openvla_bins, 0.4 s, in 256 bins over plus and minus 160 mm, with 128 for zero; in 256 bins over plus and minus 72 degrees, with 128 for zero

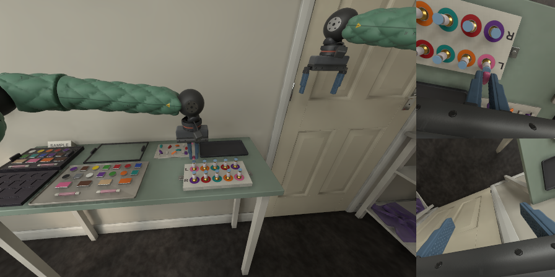R 430 -189 608, 0 87 49, -100 -3 6, 110. L -56 66 604, 0 87 50, -100 4 -7, 12. Camera 434, 0 -87 -49

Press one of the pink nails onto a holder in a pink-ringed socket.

128 128 128 128 128 128 255 128 130 126 128 128 128 21
